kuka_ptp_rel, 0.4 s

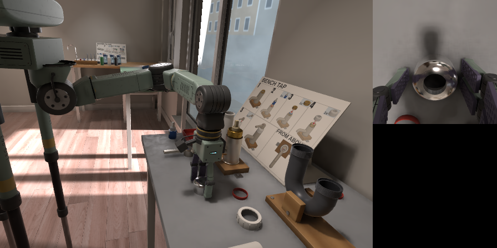R joints -21 100 88 98 80 91 93, 682 -250 22, 0 0 -100, -16 99 0, 68. Torso joints 599. Base. Camera 546 -754 402, 14 92 -37, 99 -13 7

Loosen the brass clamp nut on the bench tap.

PTP_REL {A1 0.01, A2 2.00, A3 -2.31, A4 -1.15, A5 -2.28, A6 2.19, A7 1.61}
